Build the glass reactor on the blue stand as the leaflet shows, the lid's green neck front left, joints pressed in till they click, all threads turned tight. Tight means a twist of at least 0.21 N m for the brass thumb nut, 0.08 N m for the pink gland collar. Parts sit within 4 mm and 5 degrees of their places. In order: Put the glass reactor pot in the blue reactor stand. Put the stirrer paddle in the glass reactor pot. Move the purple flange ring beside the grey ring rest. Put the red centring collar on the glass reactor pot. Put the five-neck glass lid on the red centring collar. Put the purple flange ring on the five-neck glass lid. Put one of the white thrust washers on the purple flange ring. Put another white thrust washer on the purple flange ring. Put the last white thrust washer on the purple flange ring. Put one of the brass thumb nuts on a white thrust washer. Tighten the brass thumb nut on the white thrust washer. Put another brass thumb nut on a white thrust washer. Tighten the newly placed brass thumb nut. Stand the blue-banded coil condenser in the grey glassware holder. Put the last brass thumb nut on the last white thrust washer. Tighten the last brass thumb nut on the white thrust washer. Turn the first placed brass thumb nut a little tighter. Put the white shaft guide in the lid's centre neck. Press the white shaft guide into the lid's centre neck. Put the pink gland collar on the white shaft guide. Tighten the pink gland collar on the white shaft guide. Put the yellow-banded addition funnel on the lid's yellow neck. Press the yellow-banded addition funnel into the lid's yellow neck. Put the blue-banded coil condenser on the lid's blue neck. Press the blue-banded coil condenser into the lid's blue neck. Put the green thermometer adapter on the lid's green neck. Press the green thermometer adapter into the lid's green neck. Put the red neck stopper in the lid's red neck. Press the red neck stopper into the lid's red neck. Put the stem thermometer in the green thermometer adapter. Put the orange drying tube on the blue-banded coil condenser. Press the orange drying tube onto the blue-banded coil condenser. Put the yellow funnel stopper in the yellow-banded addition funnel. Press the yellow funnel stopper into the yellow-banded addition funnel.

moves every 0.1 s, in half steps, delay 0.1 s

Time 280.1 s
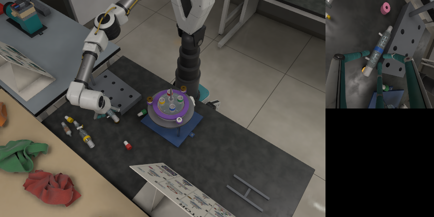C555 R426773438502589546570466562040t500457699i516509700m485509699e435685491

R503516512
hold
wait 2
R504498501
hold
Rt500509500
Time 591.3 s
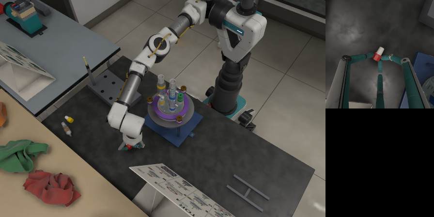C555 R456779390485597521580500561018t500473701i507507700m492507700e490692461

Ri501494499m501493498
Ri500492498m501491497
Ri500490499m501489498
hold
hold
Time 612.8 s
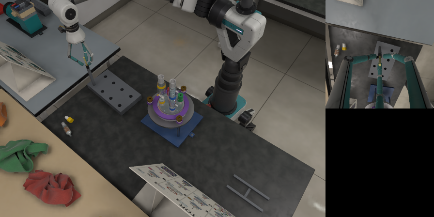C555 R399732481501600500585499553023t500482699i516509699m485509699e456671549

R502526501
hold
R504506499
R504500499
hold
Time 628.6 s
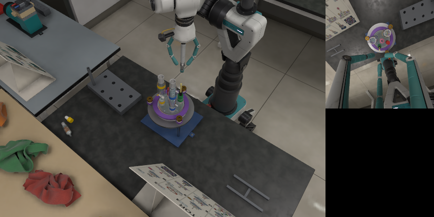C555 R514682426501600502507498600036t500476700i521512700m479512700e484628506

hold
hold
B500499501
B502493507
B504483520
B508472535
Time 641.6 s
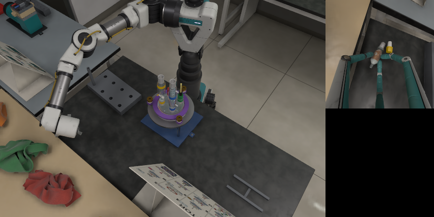C555 R379773412466582546580500560021t500470702i511504699m491504699e414682464

R544436504491498488500
R557426505488498484500
R555430505490498484500
R545444505492500485500
R530466503496500491500
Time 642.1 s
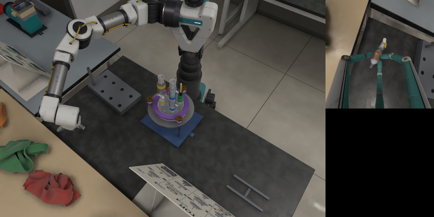C555 R388761412472587540579497561021t500470702i511504699m491504699e409674471

hold
hold
hold
hold
R511486503497500497500
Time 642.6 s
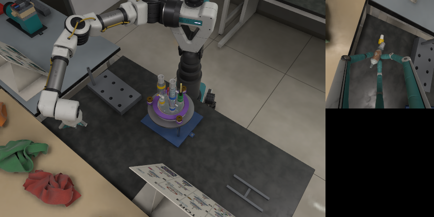C555 R390759412475589539579496561021t500470702i511504699m491504699e409673472

R522474505497498495500
R541450506491498488500
R560426508487496482500
R583402510482496476500
R600386512478494468500e474456562
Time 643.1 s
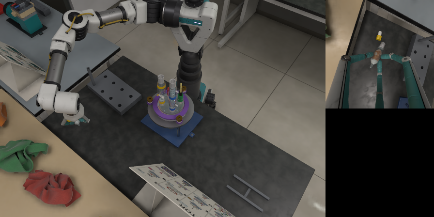C555 R399749412482593532577493563021t500470702i511504699m492504699e405669478

R612378513473494465500e473462566
R621376513472494464500e476468562
R625378514470494462500e476480560
R629382515470492460500e477486557
R633388514468492461500
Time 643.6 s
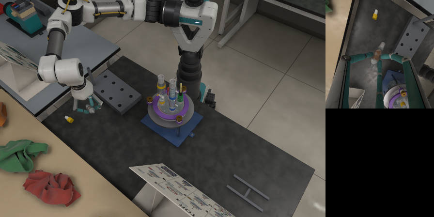C555 R423727413504599513572488568021t500470702i511504699m492504699e400662491

R636392516467492459500
R638396515467492459500
R640398517465492459500
R640402517463492460500
R642404516463492460500e485508539
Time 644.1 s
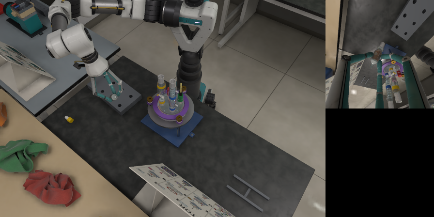C555 R452706414530595491564487575021t500470702i511503699m492504699e397662500

R642404516463492460500e485508539
R642404515461492460500
R642404515462494462500
R637408514462494462500
R631414513462494464500
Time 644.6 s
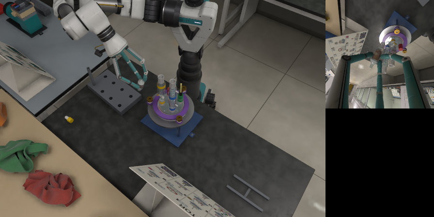C555 R480687416553579470558492581021t500470702i511503699m492504699e395662505

R623422513465494467500
R608432512468496471500e496506509
R593442510473496476500
R570458507481498482500
R547478505486498487500
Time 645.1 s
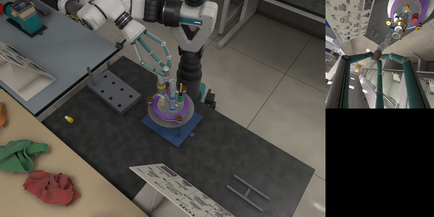C555 R502673416567561457555499584021t500470702i511503699m492504699e395662505

R526500504
R513514503
R507514502
R504510501
hold
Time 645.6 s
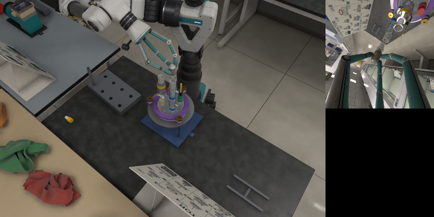C555 R505674417569557456554499584021t500470702i511503699m492504699e394663506

hold
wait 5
R504500501
hold
hold
hold
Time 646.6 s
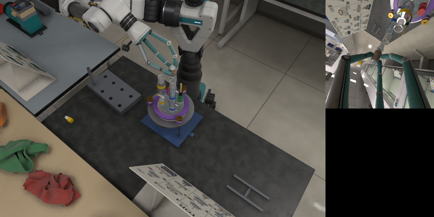C555 R505675416569557456554499584021t500470702i511503699m492504699e394664506

hold
R506500509500500508500
R507500513499500513500
R509500512499500513500
hold
hold
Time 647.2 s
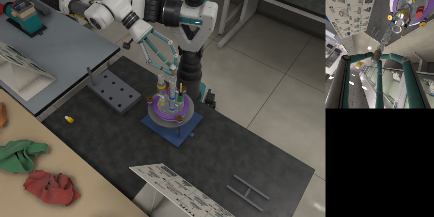C555 R505675418566560456554503584021t500470702i511503699m492504699e395661505

hold
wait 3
R502504501
R503508503500500498500
R503516503
R503518503
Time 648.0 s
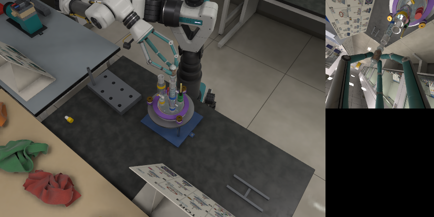C555 R505676418566560456554503584021t500470702i511503699m492504699e395662505

R502524501
R504526501
R504524501
R502520501
hold
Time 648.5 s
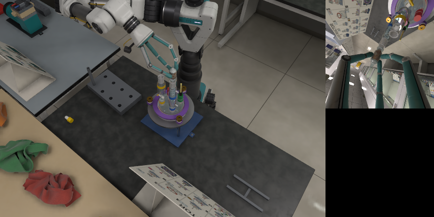C555 R505681418567560456554502584021t500470702i511503699m492504699e394664506

R502506501
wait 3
R504500501
hold
hold
Rt500492500i506503499m493504500
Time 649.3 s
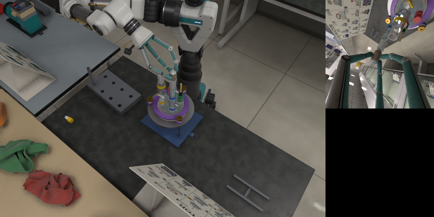C555 R505683418566560456554502584021t500470702i511503699m492504699e394665506

Ri505503498m494503499
Rt500492499m495504499
Rt500493499i504504501m498502500
Rt500499498i501503502m500501501
Rt500502499i500502502m501500502
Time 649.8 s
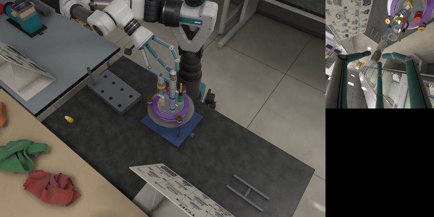C555 R505683418566560456554502584037t500460701i517507698m486508698e394665506

Rt500504499i498501501
Rt500503500
hold
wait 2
R500488502t500503500i505503501m492504500
R499478502t500509500
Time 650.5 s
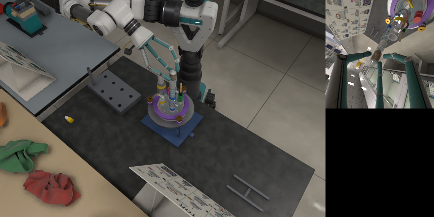C555 R505683418566560456554502584033t500464700i516509699m487508700e394665506

R495466503t500502499i502501499m496502499
R495460503500500502500t500506498i491495497m508495497
R498464500504500509500t500511496i482489493m519490493
R501472498511500518500t500518495i477487491m523487491
R507478494518498531500t500499502i510506503m490506503e537434458
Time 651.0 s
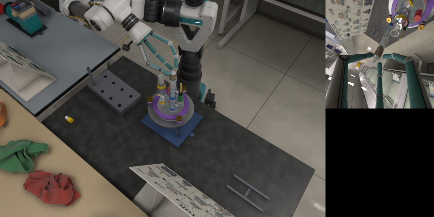C555 R504677418565562456554503584013t500477697i507504695m493504695e395661504

R512482489525498541500t500495504e557412441
R515482486531496552500
R518482483535496559500
R518482483538496563500
R520484483539496565500
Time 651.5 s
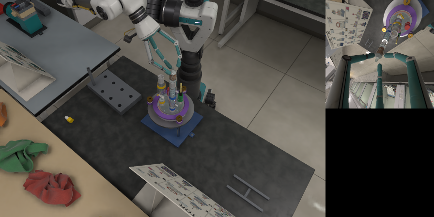C555 R504675416544585472551502586035t500476700i520512699m479512699e412641489

R519486485536496563500
R517488486535496557500
R516492488528496549500
R512496491522496538500
R507512496514498523500e555484472
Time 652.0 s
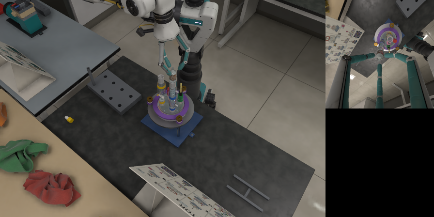C555 R505674414508600495547500588035t500476700i520512699m479512699e437627474

R504524499507500513500
R500528502
R502524501500500502500
R502516501
hold
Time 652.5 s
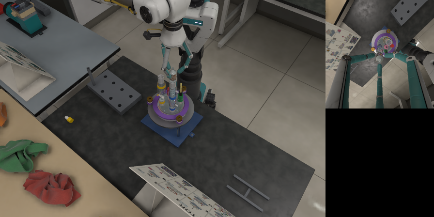C555 R505679414500600500547500588035t500476700i520512699m479512699e440627472

hold
hold
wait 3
Rt500506500i496498500m504498500
hold
Rt500506500i496498500m504498500
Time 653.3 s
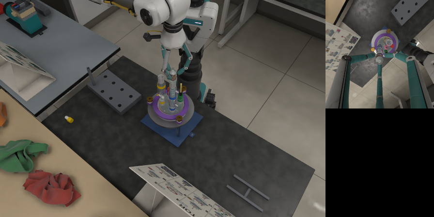C555 R505680414500600500547500588030t500479700i519511699m481511699e440627472

Rt500506500i496497500m504498500
Rt500506500i496497500m504498500
Rt500501500i500499500m500499500
Rt500509497i489493496m511493496
Rt500519492i477487490m523486490
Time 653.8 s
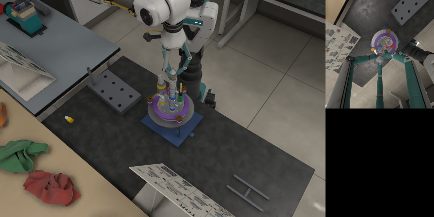C555 R505680414500600500547500588024t500483700i516509700m483510700e440627472

Rt500526489i469482485m531481485
hold
Rt500523491
R504498501m531481485
R504502501t500522491
R504508501
R504512501
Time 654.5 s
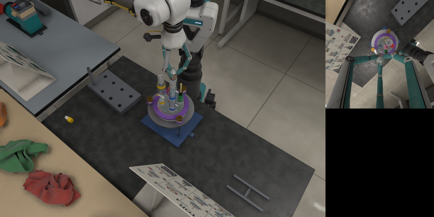C555 R505680414500600500547500588020t500486698i514509699m485510699e440628472

R504518501
R504522499
R502526500
R502526500i470484486m529482486
hold
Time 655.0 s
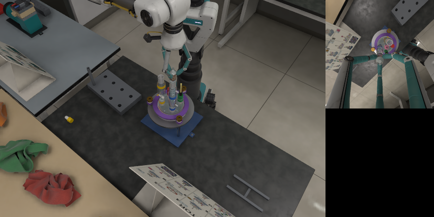C555 R505681414500600499547500588020t500485698i514508698m485509698e439628472

hold
R504524499
hold
hold
R504510499
R504500499
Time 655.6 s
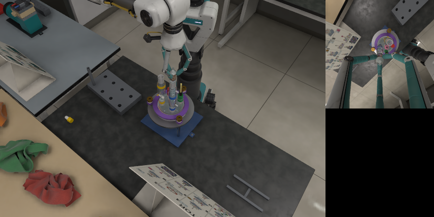C555 R505681414500600499547500588020t500485698i514508698m485509698e439628472

R504494499
R504492501
R505492503
R505492503
hold
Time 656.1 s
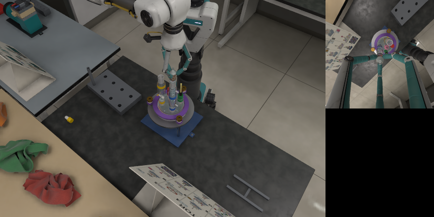C555 R505680414500600500547500588020t500485698i515508698m485509698e440628472

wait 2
R505496503t500512496i484491494m515491494
R504498501t500501500i500500501m500500501
Rt500499500i501500500m499500500
R504500501t500499500i501501500m499501500
Rt500499499i501501499m499501499
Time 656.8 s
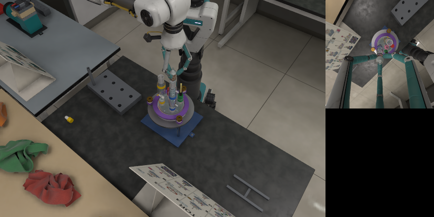C555 R505680414500600500547500588025t500482699i517509699m484510699e440628472

Rt500498499i501501499m498501499
R502500501t500497500i502502500m497501500
Rm498501500
Rt500497501
Rt500497501i502501501m498501501
R502496501t500500501i499500501m500500501
R502488501t500502500i497498499m502498500
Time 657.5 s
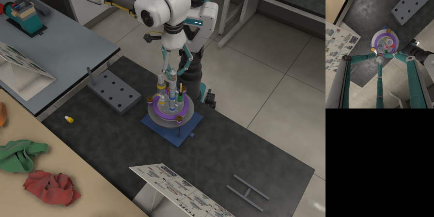C555 R505680414500600500547500588033t500477699i520512699m480512699e440628472

R502474501t500510497i488493496m512493496
R498456500499500502500t500502500i497498500m502499500
R491442498497500503500t500497501i502501501m498501501
R472442495498500507500i505503502m496502502
R452454497500500510500i503502501
